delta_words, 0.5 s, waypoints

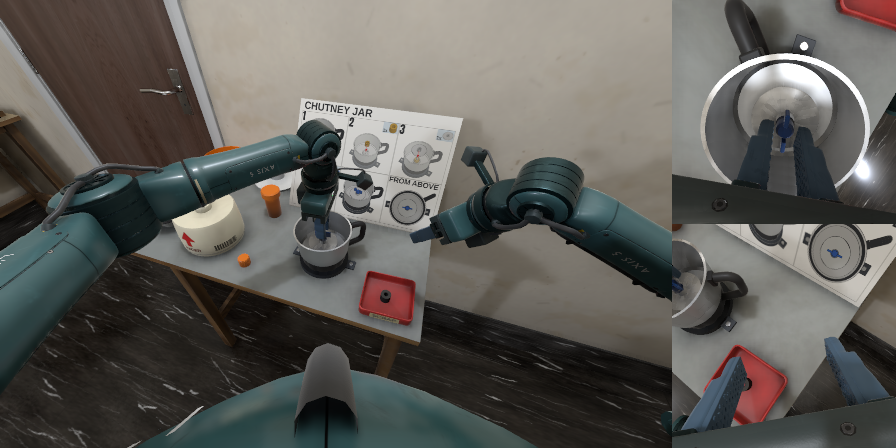R 183 358 353, -27 82 51, 88 -1 48, 70. L -30 425 419, 0 100 1, -24 1 -97, 19. Base. Head -1 44. Camera 529, 0 70 72, 100 0 0

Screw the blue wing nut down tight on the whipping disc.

R right 0 L left 5 up 1 near 22 tipaway 0 close 19 B500500500 E500500
